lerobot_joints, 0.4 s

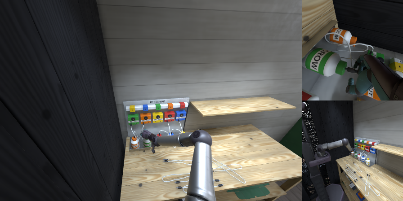R joints 29 78 48 84 -21 -23 -112, 760 84 171, 85 -24 -47, 27 96 0, 20, tips 16 22 106, 17 72 108, 7 43 75, -10 41 66, -22 39 60. Torso joints 835. Base. Camera 33 141 929, 87 -11 -47, -13 -99 0
{"j1.pos": 28.8, "j2.pos": 78.2, "j3.pos": 48.3, "j4.pos": 83.9, "j5.pos": -20.5, "j6.pos": -23.1, "j7.pos": -111.6, "grip.pos": 21, "thumb_x.pos": 16.5, "thumb_y.pos": 22.0, "thumb_z.pos": 106.3, "index_x.pos": 17.0, "index_y.pos": 71.7, "index_z.pos": 107.5, "middle_x.pos": 6.7, "middle_y.pos": 43.2, "middle_z.pos": 75.1, "ring_x.pos": -10.2, "ring_y.pos": 40.7, "ring_z.pos": 65.6, "little_x.pos": -21.7, "little_y.pos": 38.9, "little_z.pos": 60.1, "t1.pos": 835.0, "forward.pos": 0.0, "left.pos": 0.0, "turn_left.pos": 0.0}

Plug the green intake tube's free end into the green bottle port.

{"j1.pos": 28.9, "j2.pos": 77.5, "j3.pos": 48.1, "j4.pos": 84.8, "j5.pos": -20.3, "j6.pos": -23.6, "j7.pos": -111.6, "grip.pos": 14, "thumb_x.pos": 17.5, "thumb_y.pos": 27.0, "thumb_z.pos": 106.3, "index_x.pos": 17.0, "index_y.pos": 65.5, "index_z.pos": 107.6, "middle_x.pos": 5.7, "middle_y.pos": 43.2, "middle_z.pos": 74.1, "ring_x.pos": -10.2, "ring_y.pos": 40.7, "ring_z.pos": 65.8, "little_x.pos": -21.4, "little_y.pos": 38.9, "little_z.pos": 60.1, "t1.pos": 834.9, "forward.pos": 0.0, "left.pos": -0.1, "turn_left.pos": 0.0}
